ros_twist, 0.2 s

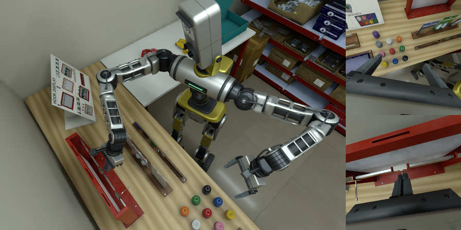R 603 -163 231, 48 -14 -86, -28 -96 -1, 3. L 377 333 328, 36 -36 -86, -71 -71 0, 110. Base. Camera 688 245 1147, -45 -29 -84, -55 84 1

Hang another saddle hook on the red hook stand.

right_twist: {linear: {x: 0.000, y: -0.001, z: -0.019}, angular: {x: 0.00, y: 0.00, z: 0.00}}
right_gripper: {position: 0.000}
left_twist: {linear: {x: 0.000, y: 0.000, z: 0.000}, angular: {x: 0.00, y: 0.00, z: 0.00}}
left_gripper: {position: 0.110}
cmd_vel: {linear: {x: 0.000, y: 0.000}, angular: {z: 0.00}}
